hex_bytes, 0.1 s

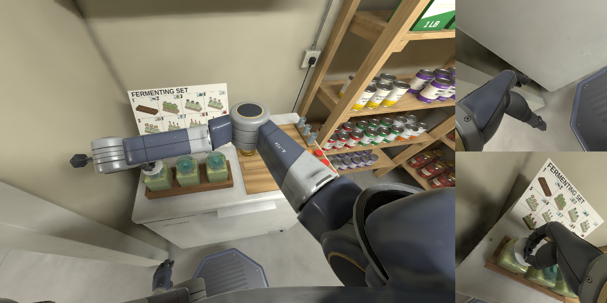R -270 468 312, 0 100 2, -16 -2 99, 17, tips 16 31 124, 24 63 125, 6 64 125, -10 43 55, -22 42 51. L -263 962 1, 0 100 0, 24 0 -97, 96, tips 15 12 123, 21 -106 124, 4 -106 125, -13 -107 122, -28 -104 102. Base. Head -14 52. Camera 1483, 0 79 62, 100 0 0

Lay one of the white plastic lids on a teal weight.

800800800800800800C128017DF8027FF8167FE7FF8167FF800800800800800800800800800800800800000800800800800800800800800800800800800800800800800800800800800
